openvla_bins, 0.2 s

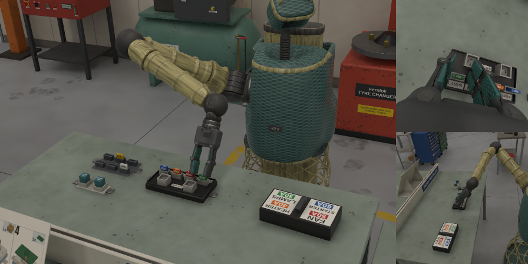R 10 131 1763, -22 97 -7, -89 -17 41, 38. Base. Camera 1049, -5 -88 -48

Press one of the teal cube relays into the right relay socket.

111 116 124 128 128 128 86 128 128 128
